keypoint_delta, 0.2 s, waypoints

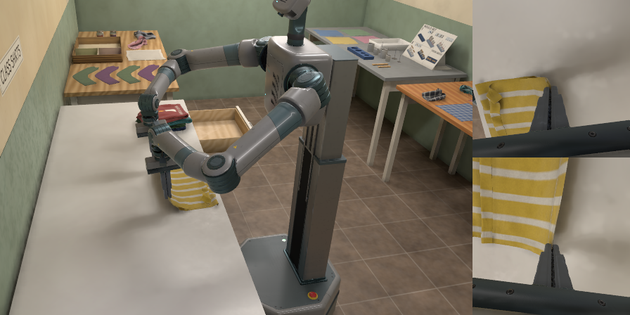R -318 954 1689, 6 100 2, -95 6 -31, 2. L -224 953 1402, 6 100 2, -95 6 -32, 2. Base. Camera 1805, 2 49 87, 100 -4 0

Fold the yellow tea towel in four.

R492463499490501496499499499 L492463499499499499490501496 B500500500
